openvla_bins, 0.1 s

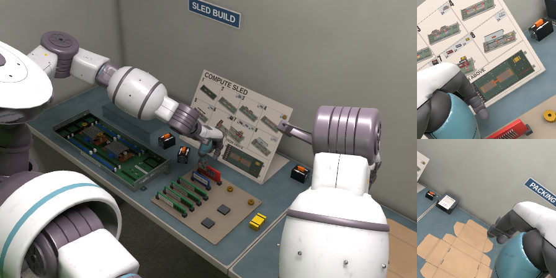R 252 112 856, -2 80 60, 67 -44 60, 119, tips 21 -14 152, 30 130 154, 6 130 155. L 6 73 1625, -3 79 61, -66 44 -61, 18, tips 21 -31 153, 22 -85 155, 8 -54 93. Base. Camera 1133, 2 -80 -60

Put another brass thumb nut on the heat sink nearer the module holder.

128 128 128 128 128 128 255 128 128 128 128 128 128 128 128 128 140 138 123 128 128 128 41 128 128 128 128 128 128 128 128 128 128 128 128
